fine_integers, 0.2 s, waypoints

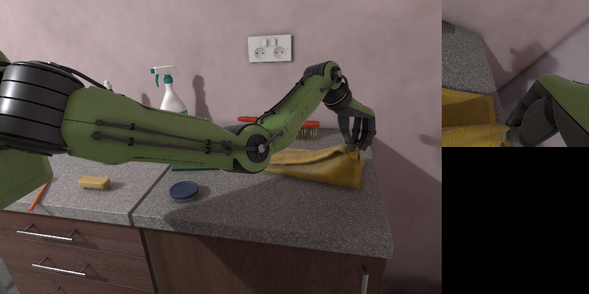R 649 -519 962, -10 -13 -99, 79 -62 0, 0, tips 13 35 125, 21 49 125, 7 51 126, -13 47 121. Camera -194 -576 1361, 79 43 -43, 43 -90 -9
64929,-51918,96160,27528,13401,-2272,18,1312,3497,12479,2103,4897,12521,734,5133,12623,-1261,4719,12144

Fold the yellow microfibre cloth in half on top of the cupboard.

67245,-51588,92126,27534,13321,-2289,0,1911,6994,10880,1854,3059,11612,472,4085,11965,-1255,4832,12161
